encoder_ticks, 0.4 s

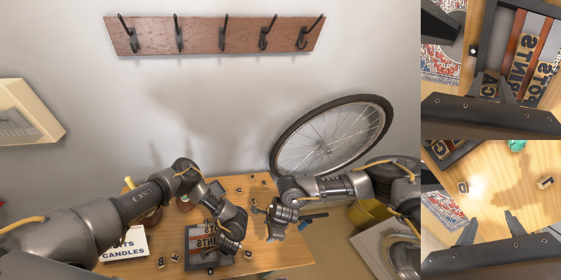R joints 80 24 -122 111 -59 -21 82, 395 -188 122, 0 0 -100, 100 4 0, 60. L joints 63 -11 -125 89 -67 -23 122, 291 6 34, -3 10 -99, 95 31 0, 33. Torso joints 937. Base. Camera 133 16 827, 75 15 -65, 19 -98 0
2954,2318,660,3313,1378,1806,2983,60,2769,1925,631,3065,1290,1787,3434,33,937,0,0,2048

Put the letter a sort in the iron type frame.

2954,2318,660,3313,1378,1806,2983,60,2766,1923,631,3056,1293,1788,3428,0,937,0,0,2048
